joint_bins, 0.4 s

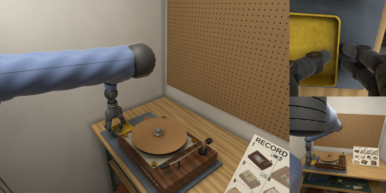R joints 87 24 -115 94 -64 -5 -5, 743 -74 48, 0 0 -100, -97 25 1, 17, tips 0 -22 176, 15 17 178, -15 17 178. Torso joints 896. Base. Camera 121 -862 796, 67 58 -47, 63 -77 -5

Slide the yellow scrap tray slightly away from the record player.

129 128 126 128 129 129 128 4 128 132 128 128 123 128 128 122 128 125 128 128 128
